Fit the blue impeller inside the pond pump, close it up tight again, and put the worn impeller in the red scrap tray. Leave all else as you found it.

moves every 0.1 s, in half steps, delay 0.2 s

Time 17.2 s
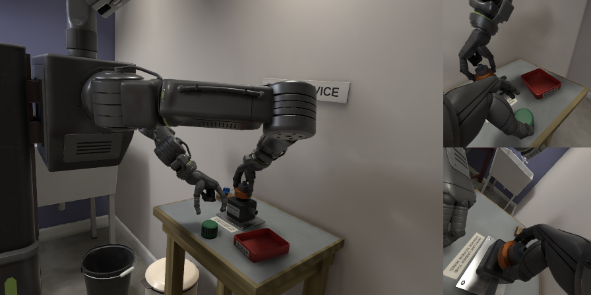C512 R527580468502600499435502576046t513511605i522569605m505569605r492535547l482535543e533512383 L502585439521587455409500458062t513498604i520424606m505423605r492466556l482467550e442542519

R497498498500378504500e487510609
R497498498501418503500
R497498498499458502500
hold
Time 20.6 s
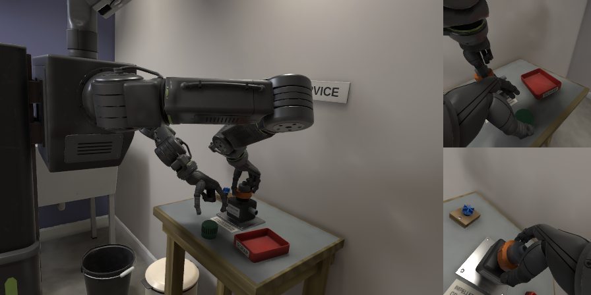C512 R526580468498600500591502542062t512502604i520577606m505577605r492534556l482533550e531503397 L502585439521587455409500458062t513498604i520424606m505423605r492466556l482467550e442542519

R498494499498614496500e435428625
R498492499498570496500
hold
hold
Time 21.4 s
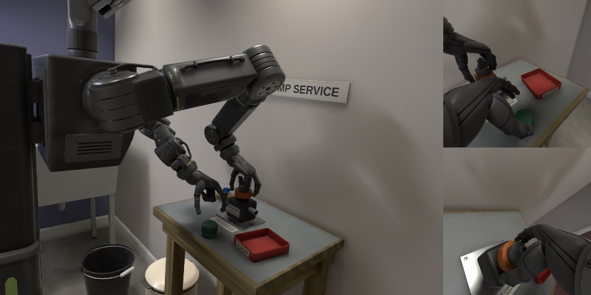C512 R526580468500600500593500463062t512502604i520577606m505577605r492534556l482533550e522491419 L502585439521587455409500458062t513498604i520424606m505423605r492466556l482467550e442542519

R498498499500490500500t500506500i500496500m500495500e491484506
R498498499500488500500t500505500i500496500m500495500e491484506
R498498499500486500500t500505500i500496500m500495500
R498498499500478500500t500500501i500496500m501500500
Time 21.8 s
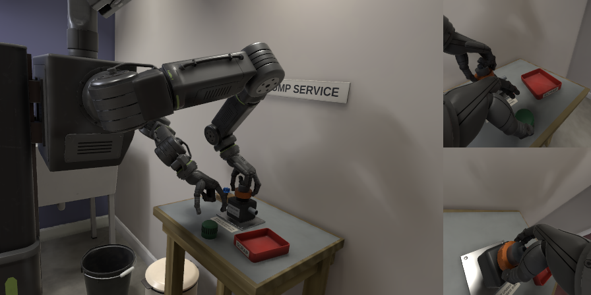C512 R526580468500600500594500466052t513508604i520573606m505572605r492534556l482533550e520488420 L502585439521587455409500458062t513498604i520424606m505423605r492466556l482467550e442542519

R498500499500442500500t500501500i500500499m500499500
R498500499500404500500t500519497i499493499m500491498r500500499l500500499e526490438
R497498498500374500500t502536490i499484498m499482495r500500497l500500498e547516397
R497498498500360500500t503546483i498478496m500478493e562548357
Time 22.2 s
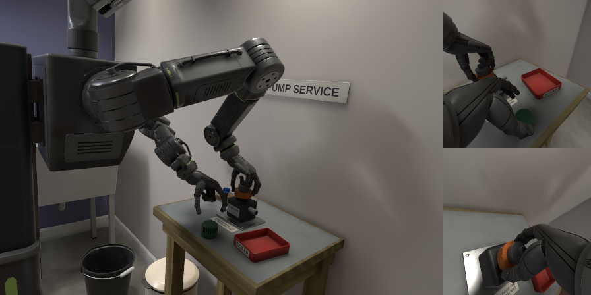C512 R526580468500600500599500486051t513508605i520571605m505571605r492534556l482533550e522486416 L502585439521587455409500458062t513498604i520424606m505423605r492466556l482467550e442542519

R497498498502356501500r500500498l500500498e559572335
R498498499502354501500t503545482i498475495m500475492r500500498l500500498e545584335
R499498497503354499500r500500498e525574360
R499498497503358499500r500500498l501501498e510544403
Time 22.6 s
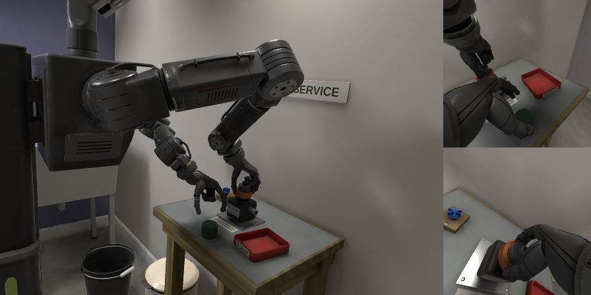C512 R526580468498600499580502559046t513511604i519570605m505570605r492534553l482533547e531495392 L502585439521587455409500458062t513498604i520424606m505423605r492466556l482467550e442542519

R498498499504376500500
R498498499504398500500r500500498l500501498e495472497
R500498500504416500500
R502498501503420499500
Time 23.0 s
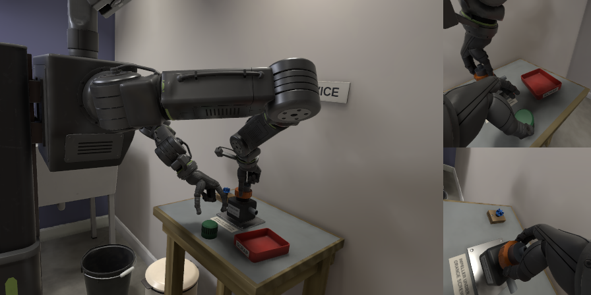C512 R526580468499600497516503599046t512511604i519570605m504570605r492534550l483534545e532498381 L502585439521587455409500458062t513498604i520424606m505423605r492466556l482467550e442542519

R501498503503408499500r500501498l500501499
R499498502502394501500
R497498501502376504500e506582536
R497498501501366506500
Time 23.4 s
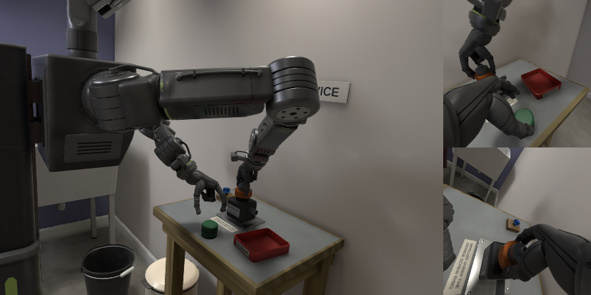C512 R526580468502600498468502595046t514511605i520570605m504570605r492534548l482535543e532506381 L502585439521587455409500458062t513498604i520424606m505423605r492466556l482467550e442542519

R497498501501358506500t502544482r499501499
R496498500500358504500e488522619
R496498500500390504500
hold
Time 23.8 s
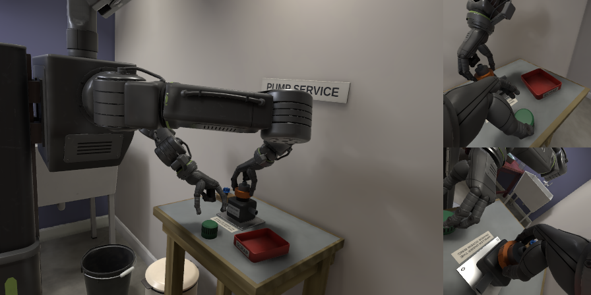C512 R527580468501600499412502547046t514511605i520570605m504570605r492535547l482535543e532514393 L502585439521587455409500458062t513498604i520424606m505423605r492466556l482467550e442542519

hold
R496498500500492500500
hold
hold
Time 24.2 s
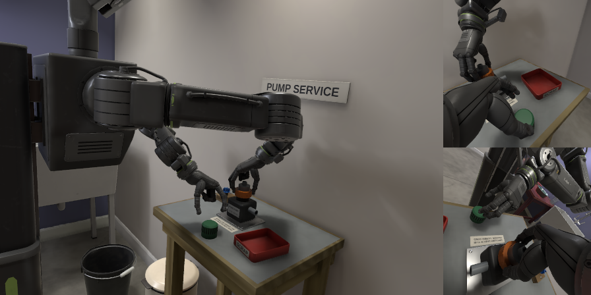C512 R527580468500600500401500512046t513511604i519570605m504569605r491535547l482535543e531514400 L502585439521587455409500458062t513498604i520424606m505423605r492466556l482467550e442542518

R496498500500502500500t500529493i499485499m501485497
R496498500500506500500t500505500i500497500m500497500
R496498500500510500500t500499500i500501500m500501500
R497498501500512500500i500502500m500501500e502496501
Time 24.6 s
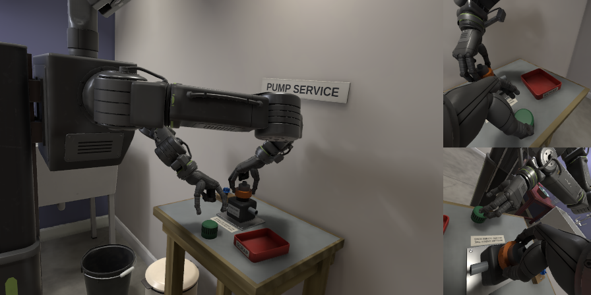C512 R526580468501600500401501512048t513509605i520570605m505570605r491535547l482535543e531514400 L502585439521587455409500458062t513498604i520424606m505423605r492466556l482467550e442542518

R498498499500512500500t500500499i500503500m500502500
R498500499500520500500t500499500i500503500m500503500
R498500499500554500500t501493500i500507500m500507500r500500501l500499502
R498500499500596500500t501490500i500508500m500509500r500499503e510484426
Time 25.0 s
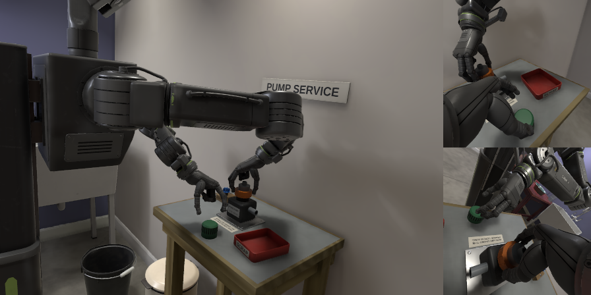C512 R527580468501600500402501520053t512507604i520573605m504572605r491535547l482535543e532513399 L502585439521587455409500458062t513498604i520424606m505423605r492466556l482467550e442542518

R498498499500626500500t500495500i500504500m501505500r501498504l500498504
R498498499502638501500t500499500i500499500m501500500r500499505l500500503e502450412
R496496500502632501500t500502500i500497500m501497500l500500503
R494496501504620500500r500500503e489402484
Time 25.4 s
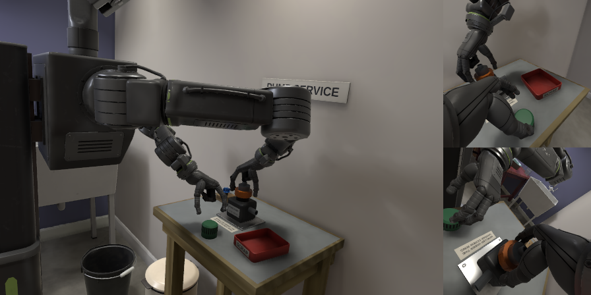C512 R527580468501600498431502572067t513500604i520579605m505579605r492534551l482534547e533509386 L502585439521587455409500458062t513498604i520424606m505423605r492466556l482467550e442542518

R494496501504604500500e476370535
R494494499504584500500t500501500r500500502e473384552
R492494498502564504500l501499502
R492496498502552504500
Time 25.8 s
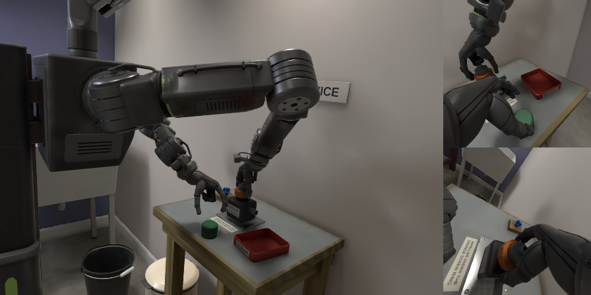C512 R527580468502600499486502599063t513501604i520577605m506577605r492534554l481534548e530490387 L502585439521587455409500458062t513498604i520424606m505423605r492466556l482467550e442542519

R494498499502548501500l500500501
R500498500503550499500l500499500e518578452
R502498501501558498500l500499500
R502498501501584498500l501500500
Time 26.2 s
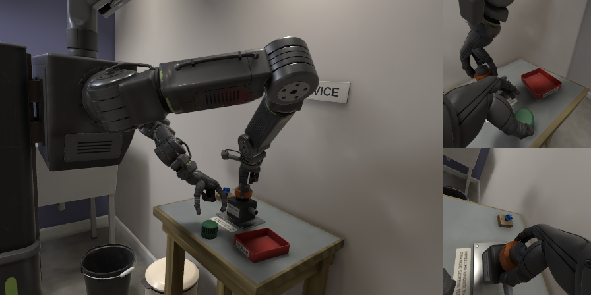C512 R526580468499600499515501599063t513502604i520577605m506577605r492534555l482533550e531494383 L502585439521587455409500458062t513498604i520424606m505423605r492466556l482467550e442542519

R501496503501612498500
R501496503501634498500e505542561
R499496502502642497500e498520595
R496498502501646498500e485478627
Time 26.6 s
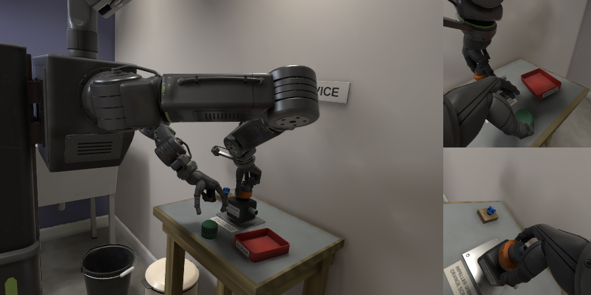C512 R526580468499600499565502576063t513502604i520577605m506577605r492534555l482533550e533504384 L502585439521587455409500458062t513498604i520424606m505423605r492466556l482467550e442542519

R494498501499646497500e465440652
R497498501498646496500e442414668
R498494499496636495500e430416652
R498492499499596494500e442442605
